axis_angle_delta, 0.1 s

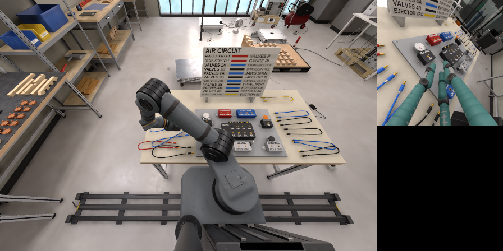R 460 127 155, 33 -81 -49, 2 -51 86, 25. Base. Head 0 57. Camera 9 169 816, 54 0 -84, 0 -100 0

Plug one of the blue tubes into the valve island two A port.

position: 0.1 2.9 -0.9; rotation: -0.40 0.34 0.85 8.8
base: 0.0 0.0 0.0
